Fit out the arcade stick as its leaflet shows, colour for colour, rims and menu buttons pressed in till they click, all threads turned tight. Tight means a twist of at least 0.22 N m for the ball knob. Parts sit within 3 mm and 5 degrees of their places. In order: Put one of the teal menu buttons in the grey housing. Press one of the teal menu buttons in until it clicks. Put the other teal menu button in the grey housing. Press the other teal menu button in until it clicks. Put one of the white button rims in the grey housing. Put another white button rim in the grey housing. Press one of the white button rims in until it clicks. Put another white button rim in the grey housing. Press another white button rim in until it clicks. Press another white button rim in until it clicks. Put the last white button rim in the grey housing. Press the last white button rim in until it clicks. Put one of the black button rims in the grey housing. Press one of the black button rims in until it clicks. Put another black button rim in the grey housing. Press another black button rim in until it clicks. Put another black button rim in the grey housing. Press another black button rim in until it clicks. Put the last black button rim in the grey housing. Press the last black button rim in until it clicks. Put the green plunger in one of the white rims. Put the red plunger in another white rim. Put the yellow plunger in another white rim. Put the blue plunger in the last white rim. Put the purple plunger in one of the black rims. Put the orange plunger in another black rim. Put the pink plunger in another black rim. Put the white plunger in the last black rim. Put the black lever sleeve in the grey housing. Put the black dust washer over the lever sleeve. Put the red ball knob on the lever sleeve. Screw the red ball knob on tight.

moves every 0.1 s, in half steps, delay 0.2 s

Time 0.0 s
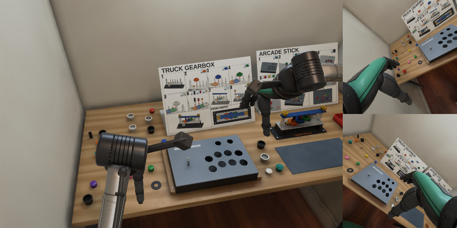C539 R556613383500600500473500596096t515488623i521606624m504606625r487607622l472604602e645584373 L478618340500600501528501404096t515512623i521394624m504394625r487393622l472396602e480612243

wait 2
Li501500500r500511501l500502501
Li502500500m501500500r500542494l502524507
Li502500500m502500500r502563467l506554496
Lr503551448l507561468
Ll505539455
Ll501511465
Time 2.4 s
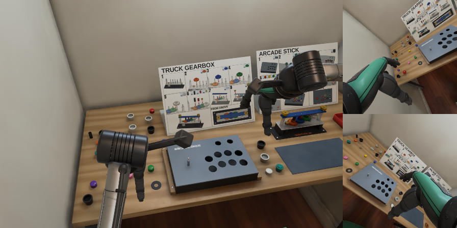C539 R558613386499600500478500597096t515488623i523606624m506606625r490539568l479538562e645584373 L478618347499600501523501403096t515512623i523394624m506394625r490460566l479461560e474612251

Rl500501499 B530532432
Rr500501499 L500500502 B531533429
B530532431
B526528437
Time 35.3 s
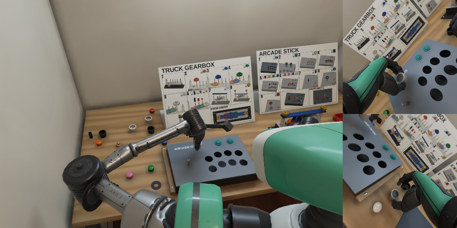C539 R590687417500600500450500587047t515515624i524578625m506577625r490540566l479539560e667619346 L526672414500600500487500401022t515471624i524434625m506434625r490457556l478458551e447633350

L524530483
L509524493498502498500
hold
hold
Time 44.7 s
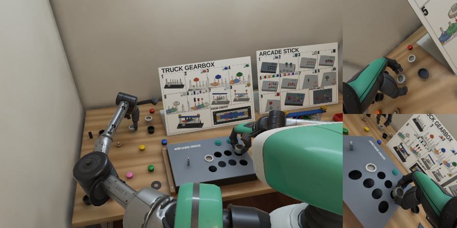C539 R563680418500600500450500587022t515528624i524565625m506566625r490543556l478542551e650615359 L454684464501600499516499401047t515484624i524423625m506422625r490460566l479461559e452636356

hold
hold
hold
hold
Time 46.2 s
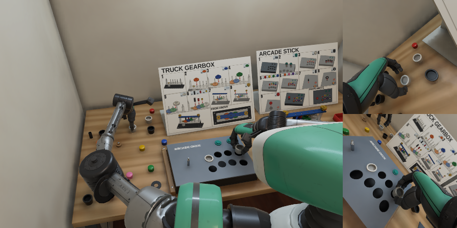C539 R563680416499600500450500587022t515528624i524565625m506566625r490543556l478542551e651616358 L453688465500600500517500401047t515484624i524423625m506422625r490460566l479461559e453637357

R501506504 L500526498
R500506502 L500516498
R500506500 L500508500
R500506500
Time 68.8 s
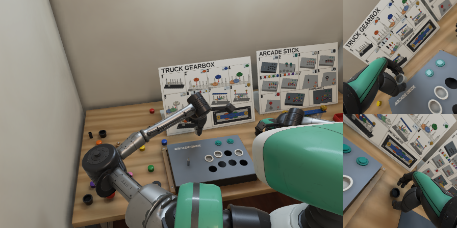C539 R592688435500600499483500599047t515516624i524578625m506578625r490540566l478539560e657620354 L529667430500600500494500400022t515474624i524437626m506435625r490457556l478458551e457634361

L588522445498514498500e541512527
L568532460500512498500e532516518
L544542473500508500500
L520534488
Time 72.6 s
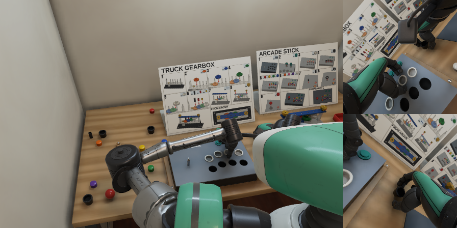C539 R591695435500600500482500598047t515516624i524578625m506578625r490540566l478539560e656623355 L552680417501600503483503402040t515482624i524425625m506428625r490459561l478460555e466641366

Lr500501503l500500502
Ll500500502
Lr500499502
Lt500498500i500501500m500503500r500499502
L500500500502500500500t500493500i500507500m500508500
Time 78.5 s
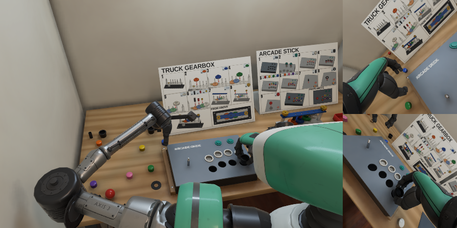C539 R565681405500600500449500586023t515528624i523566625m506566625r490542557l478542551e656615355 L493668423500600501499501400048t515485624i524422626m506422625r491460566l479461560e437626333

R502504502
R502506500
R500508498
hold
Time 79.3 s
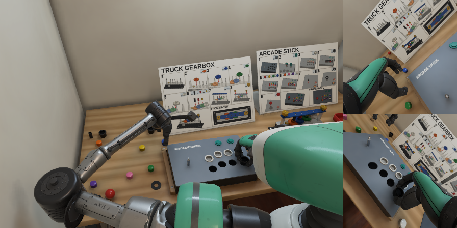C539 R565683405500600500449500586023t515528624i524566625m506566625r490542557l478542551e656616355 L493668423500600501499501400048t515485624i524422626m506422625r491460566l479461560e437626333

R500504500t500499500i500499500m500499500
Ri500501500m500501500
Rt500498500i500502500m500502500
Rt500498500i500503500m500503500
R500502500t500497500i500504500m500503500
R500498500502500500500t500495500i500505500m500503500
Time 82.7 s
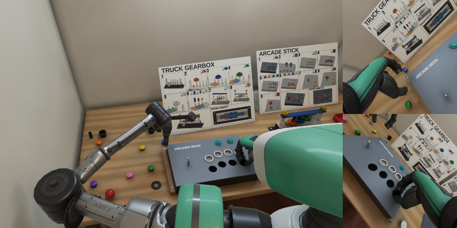C539 R565682405497600505450494586011t513532624i523560625m506556623r490540560l479540555e657616354 L493667423500600501499501400048t515485624i524422626m506422625r491460566l479461560e437626333

R501478504t502495500i500507500m500512502r500500504l500500502 L482518544498494500500
R499444504t501487501i500512500m500517502 L471528567500492500500e516510534
R500418500t500485501i500513500m500514501r500500504l500500502 L462534580500490502500
R500424498t500491501i500508500l500500502 L457536587502488502500
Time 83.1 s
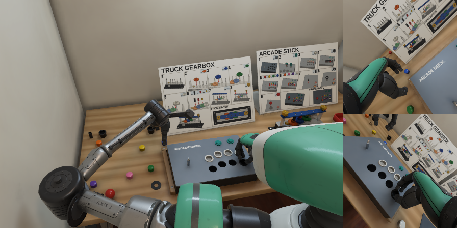C539 R565675406497600504450495586029t515525624i524569625m506569625r490541563l479540556e658614354 L488672433500600500504500400048t515485624i524422626m506422625r491460566l479461560e439628338

R500444498r500500502 L458540589502486500500
R500470500t500499500l500500502 L458540591502488500500
L458538589500488502500
Rl500499501 L464534574502490502500
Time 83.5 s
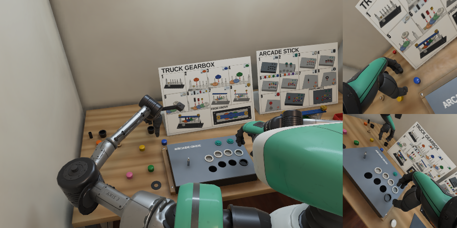C539 R565665405497600504450495586040t515520624i524574625m506574625r490540566l479540558e658608352 L479680452500600499512499401048t515485624i524422626m506422625r491460566l479461560e446633349

L475526555502492502500
L486520530
L495514511502498500500
L498510502
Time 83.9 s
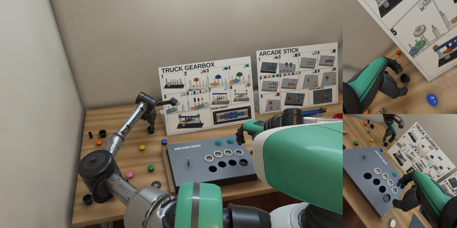C539 R565665405497600504450495586040t515520624i524574625m506574625r490540566l478539559e658608352 L475685462500600499517499401048t515485624i524422626m506422625r491460566l479461560e453636357

hold
hold
hold
hold
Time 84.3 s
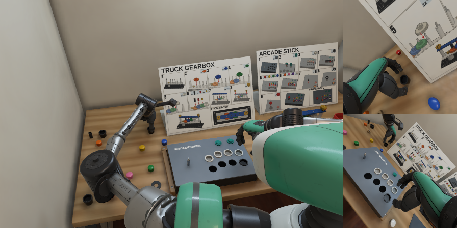C539 R565665405497600504450495586040t515520624i524574625m506574625r490540566l478539559e658608352 L475686462500600499517499401048t515485624i524422626m506422625r491460566l479461560e453636357

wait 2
L498512500502500500500
L498524500
L498532498
L500530500
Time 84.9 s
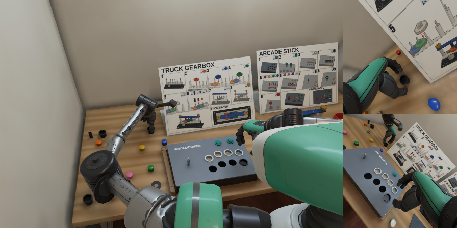C539 R565665405497600504450495586040t515520624i524574625m506574625r490540566l478539559e658608352 L475689462500600500517500401048t515485624i524422626m506422625r491460566l479461560e453637356

L500524500e500500500
L500516500
L500508500
hold
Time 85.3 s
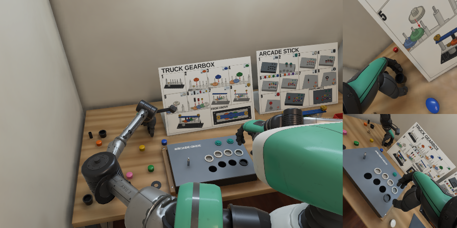C539 R565665405497600504450495586040t515520624i524574625m506574625r490540566l478539559e658608352 L474693462500600500517500402048t515485624i524422626m506422625r491460566l479461560e453638356

L500504498
hold
hold
R515488506 L500494498t500495500i500506500m500506500
R535474511498500498500 L500486498t500489500i500511500m500511500
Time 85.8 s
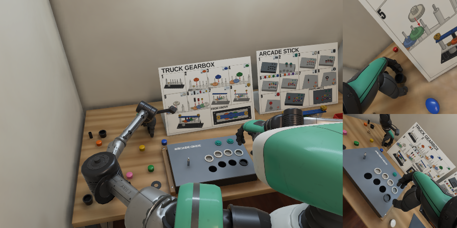C539 R565665405497600504450495586040t515520624i524574625m506574625r490540566l478539559e658608352 L474694462500600501517501402048t515485624i524422625m506422625r491460566l479461560e453638356

R558458516 L500486500t500489500i500512500m500512500
R572448517496500498500 Lt500489500i500511500m500510500
R580444520496500498500 Lt500495500i500506500
R576446520494500497500 L500498500t500500499i500501499m500501499
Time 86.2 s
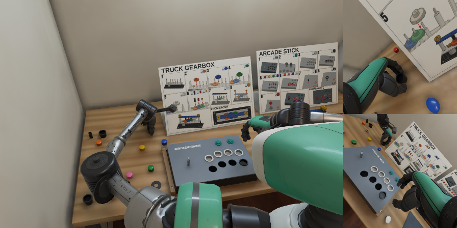C539 R573659407498600503450496586040t515519624i524574625m506574625r490540566l478539559e665606346 L474692462500600500517500402027t515475624i524433626m506433626r491460566l479461560e453638356

R560456516 Lt501494498i499503498m500503498r499500499l500500499
R543468512498500498500 Lt501488496i499504498m500504497r499500497l500500497
R523482507498500498500 L500498500t501487497i499505499m500505498
L500492500i499506499m500506498r500500497l501500497
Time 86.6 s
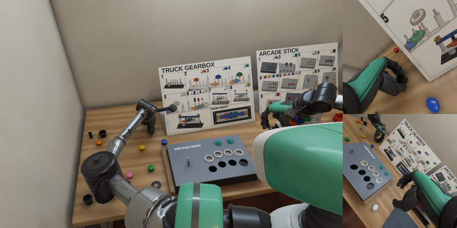C539 R588648411499600501450499586040t515519624i524574625m506574625r490540566l478539559e670605340 L474692462500600500517500402024t515474624i524435625m506435625r490460564l479461558e453637356

L502474498r500500497l501499497
L504452497i499507498
R500500498 L520432486r500500497l500500498
L538420475500502500500r500499497l500500498
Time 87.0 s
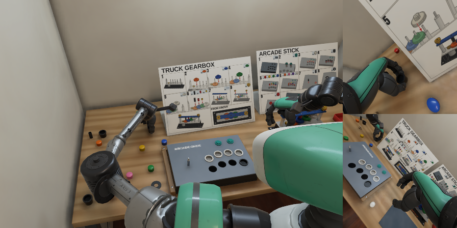C539 R589648412500600500450500586040t515519624i524574625m506574625r490540566l478539559e670605340 L475688462500600500517500401023t515473624i524435625m507435625r490460561l479460555e452636356

L558428459500508500500
L571442449500512500500
L580460440498514500500r500499498l500499498
L585470438498514500500e491488491
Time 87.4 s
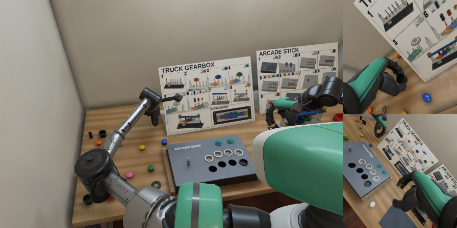C539 R590648411500600500450500586040t515519624i524574625m506574625r490540566l478539559e670605340 L486673454500600501513501401023t515473624i524435625m507436625r490459558l479460553e449633354

L589480437498512500500e496488498
L589486437498510500500r500498499l500499499
L589494435498510498500
L591496435498510498500
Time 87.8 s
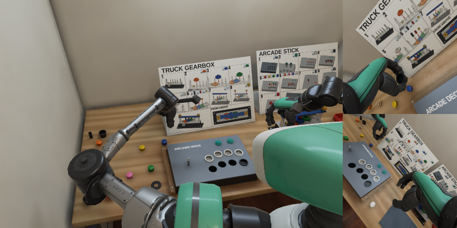C539 R590648411500600500450500586040t515519624i524574625m506574625r490540566l478539559e670605340 L501668443499600501505501400023t515473624i524435625m507436625r490459556l478459551e448631352

L591500435498510500500
L589500435498510500500
L589500435498512500500
L589498437500512500500
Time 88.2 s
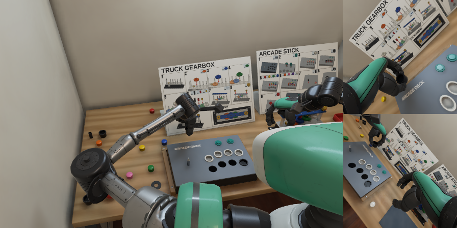C539 R590648411500600500450500586040t515519624i524574625m506574625r490540566l478539559e670605340 L522668428500600501497501400023t515473624i524435625m507436625r490457556l478458551e451632355

L589500437500510500500e534506533
L589504437498510500500e542506538
L587512438498512500500e544512536
L580524442498512500500e544520532
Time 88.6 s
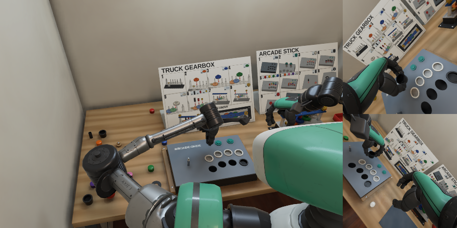C539 R589648411500600500450500586040t515519624i524574625m506574625r490540566l478539559e670605340 L538668416500600501491501400023t515473624i524435625m507436625r490457556l478458551e458634362

L560534457500508498500e534520520
L536542472500506498500
L516536486
L505524495
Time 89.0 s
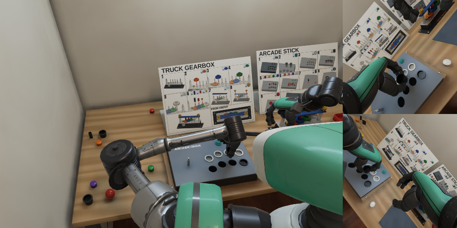C539 R590648411500600500450500586040t515519624i524574625m506574625r490540566l478539559e670605340 L553673406500600500484500401023t515473624i524435625m507436625r490457556l478458551e465638367

L500512500
hold
hold
hold
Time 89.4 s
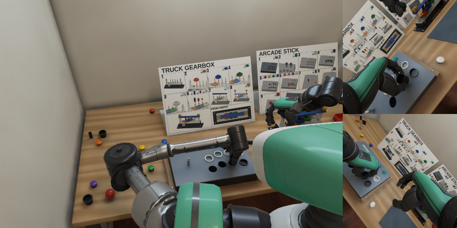C539 R590648411500600500450500586040t515519624i524574625m506574625r490540566l478539559e670605340 L554678405500600500483500402023t515473624i524435625m507436625r490457556l478458551e465640366

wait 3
L500504500
L500510500
L498510500
L498508502
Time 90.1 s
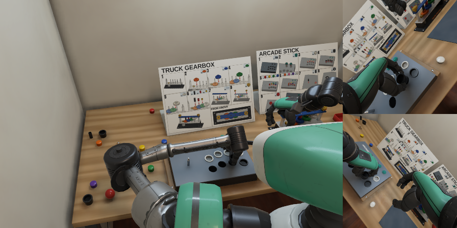C539 R590648411500600500450500586040t515519624i524574625m506574625r490540566l478539559e670605340 L554679405500600500483500401023t515473624i524435625m507436625r490457556l478458551e465640366

L498506502
L500506502
L500506500
L500506498
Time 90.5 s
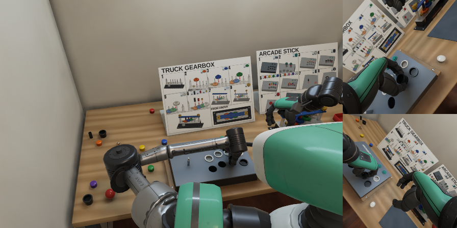C539 R590648411500600500450500586040t515519624i524574625m506574625r490540566l478539559e670605340 L553680406500600500483500401023t515473624i524435625m507436625r490457556l478458551e465641366

L500504498
hold
hold
L500500500t500494499i500503499m500502499
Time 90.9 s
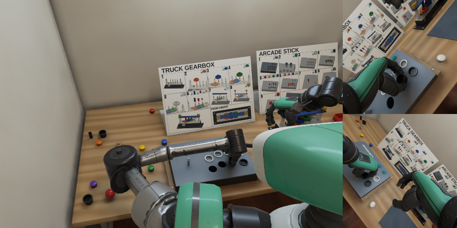C539 R590648411500600500450500586040t515519624i524574625m506574625r490540566l478539559e670605340 L554681406500600500483500401023t515473624i524435625m507436625r490457556l478458551e465641366

Lt500499500i500501500m500501500
L500502500t500501500i500499500m500499500
Lt500501500i500498500m500498500
Lt500502500i500497500m500498500
L500500500t500503500i500497500m500497500
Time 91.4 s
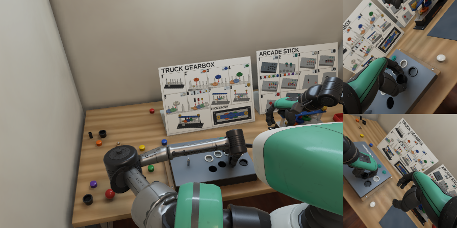C539 R590648411500600500450500586040t515519624i524574625m506574625r490540566l478539559e670605340 L554682406501600500483501401026t515475624i524434625m507434625r490457556l478458551e465641366

L500494498502500500500t500505500i500495500m500496500
L500488498506500501500
L500486498506500501500t500502500i500497500m500497500r500501501l500500501
L500488498506500501500t500499500m500498500r500502504l500501503
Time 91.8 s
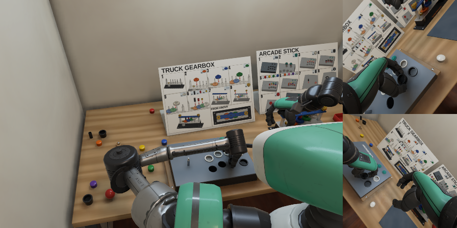C539 R590648412500600500450500586040t515519624i524574625m506574625r490540566l478539559e670605340 L554680405500600502483502402034t515479624i524429625m507430625r490457556l478458551e465641366

L500490500l501503504
L500496500t500499500r500501507l500501504
Lr500501505
Lr500501504l500500502
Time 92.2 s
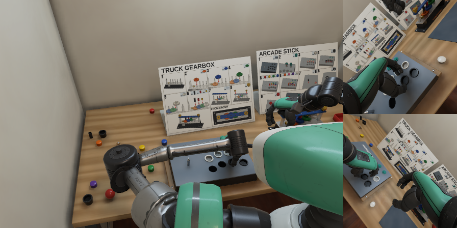C539 R590648411500600500450500586040t515519624i524574625m506574625r490540566l478539559e670605340 L554679405500600505483505402035t515478624i524428625m507428625r490459562l478460555e465641366

Lt500498500i500502500m499502500r500500503l501501504
L500500498500500498500t500492500i500508500m499508500
L502502498t500497500i500503500m500502500
L500502500500500498500t501492499i499503499m500503499r500500499
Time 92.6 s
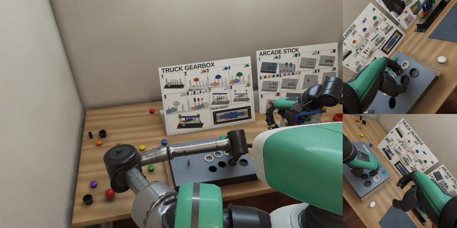C539 R590648411500600500450500586040t515519624i524574625m506574625r490540566l478539559e670605340 L554679405500600505483505402030t515476624i524431625m506431625r490460565l479461559e464641366

L500502500t500500501i500502500m500502500r499500500
Lt500498500i500504500m500504500
L500502500t500498501i500503501m500504501r500500501
L500504500t500496500i500504500m500504500
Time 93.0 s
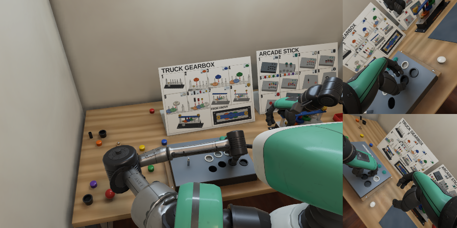C539 R590648411500600500450500586040t515519624i524574625m506574625r490540566l478539559e670605340 L554679405501600505483505402021t515472624i524436625m506436625r490460566l479461559e464641365

L500506500t501490498i499504499m500504499r500500499l500500499
L500508498t500498500i500502500m500502500r500501500l501500500
L500512498t500494498i500503499m500503499r500500499
L500518500r500500499l500500499
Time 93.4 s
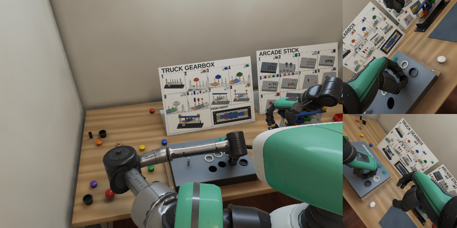C539 R589648411500600500450500586040t515519624i524574625m506574625r490540566l478539559e670605340 L554680405501600505483505402012t515467624i523439625m506439625r490460566l479461559e464641365

L500522500r500500497l500500498
L500522502r500500497l500500497
hold
Lr500499498l500499498
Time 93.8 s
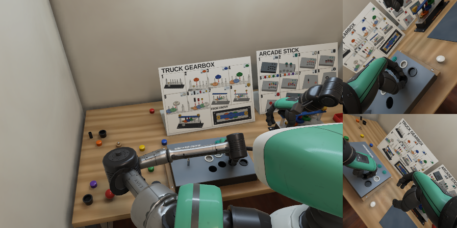C539 R589647411500600500450500586040t515519624i524574625m506574625r490540566l478539559e670605340 L554681405502600506483506402011t514467623i524441624m506441624r490460562l479461556e464642365

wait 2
Le501516494
Le506542487
L500520502e511566479
Le515578474
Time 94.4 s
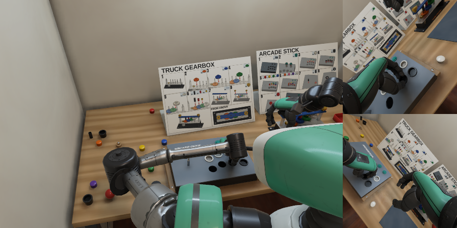C539 R589647411500600500450500586040t515519624i524574625m506574625r490540566l478539559e670605340 L554681405502600505483506402011t514467623i523441624m506442624r490459561l478460555e465645364

Re498492498 Le520578468
Le525578465
L502520502e531576462
Le536576458
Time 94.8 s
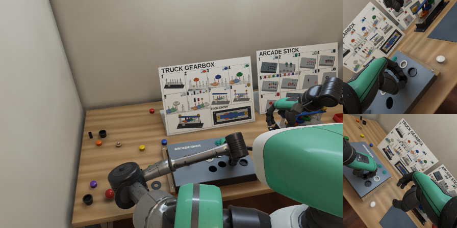C539 R589647411500600500450500586040t515519624i524574625m506574625r490540566l478539559e670604340 L554681405502600505483505402011t514467623i523441624m506442624r490459561l478460555e469660359

Le540574455
Le547572452
L502518502e553570450
L499518504e544554455
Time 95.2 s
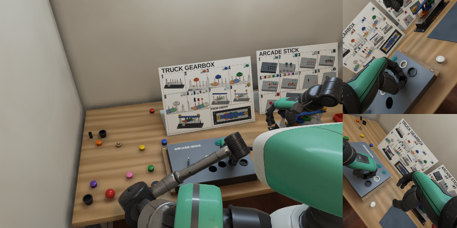C539 R589647411500600500450500586040t515519624i524574625m506574625r490540566l478539559e670604340 L554681405502600505483505402010t514467623i523441624m506442624r490459561l478460555e478674351

Le522530473
hold
hold
L498494504t502496499i500499500m500499500
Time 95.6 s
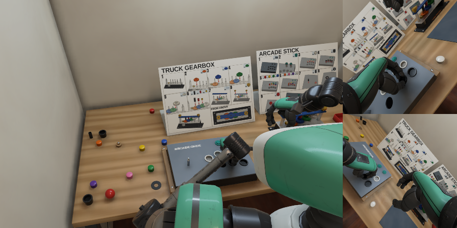C539 R590647411500600500450500586040t515519624i524574625m506574625r490540566l478539559e670604340 L554681405502600505483505402010t513467623i523441624m506442624r490459561l478460555e484681347

L491470505t502502500i500494501m500493501r500500502l500500501
L466444510502496500500t501513501i500486501m500485501r500501503l501501503
L436436510500492500500t500519501i500483501m500482501l500501504
L410448511500488502500t500515501r500500502
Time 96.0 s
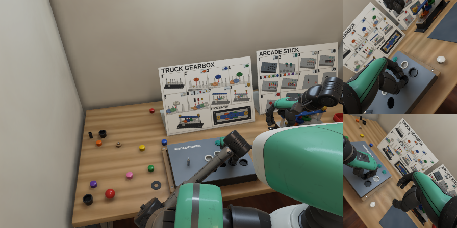C539 R590648412500600500450500586040t515519624i524574625m506574625r490540566l478539559e670604340 L551676406501600505484505401019t515469623i524435625m506435625r490460563l479460556e485679349

L394468513498488502500r500500502l500500502
L387484516498488502500i500498500
L385492518498490502500
L385496518499490504500
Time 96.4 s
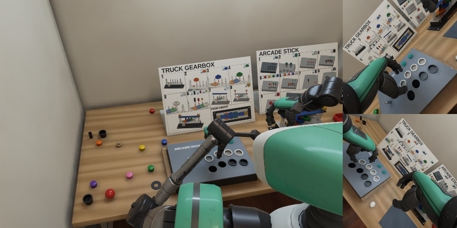C539 R590647411500600500450500586040t515519624i524574625m506574625r490540566l478539559e670604340 L533668408500600504491504400046t515483624i524423625m506422625r490460565l478461560e474676346

L385500516499488504500
L385500516500486502500
L385500514498486502500
L384500509498488504500
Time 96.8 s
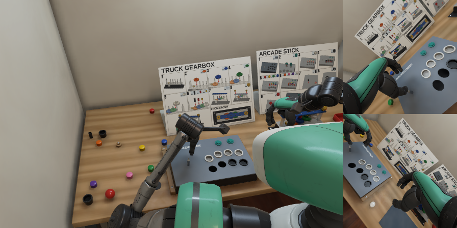C539 R590648411500600500450500586040t515519624i524574625m506574625r490540566l478539559e670604340 L509667411499600503499503400047t515484624i524423625m506422625r490460566l479461560e463674337

L385500501498488504500
L386500489499486504500
L388500480500486502500
L389500468498484504500
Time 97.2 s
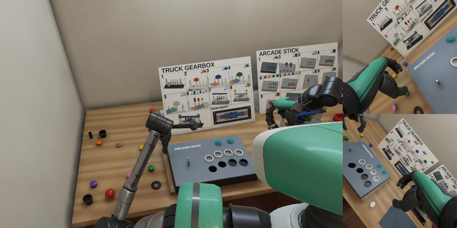C539 R590648412500600500450500586040t515519624i524574625m506574625r490540566l478539559e670604340 L485667412497600502508502400047t515484624i524423625m506422625r490460566l479461560e456672327

L392500460498482504500
L400500449498482504500
L403500439498482504500
L408500430498482504500
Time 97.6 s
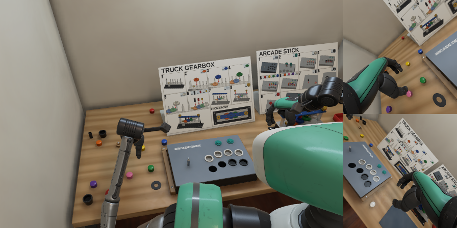C539 R589648411500600500450500586040t515519624i524574625m506574625r490540566l478539559e670604340 L460667404496600501521502402047t515484624i524423625m506422625r490460566l479461560e455674316

L413504426498484504500
L415510423498484504500
L417518423498484504500
L423536428496482503500
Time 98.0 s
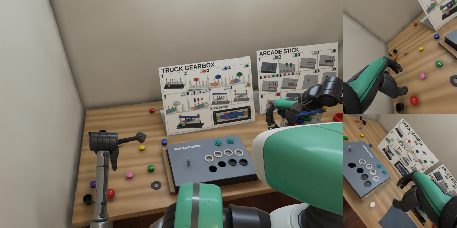C539 R590648411500600500450500586040t515519624i524574625m506574625r490540566l478539559e670604340 L443668391494600500531501405047t515484624i524423625m506422625r490460566l479461560e458677305

L431554437496484503500
L454564454498490502500
L475564475
L491548489
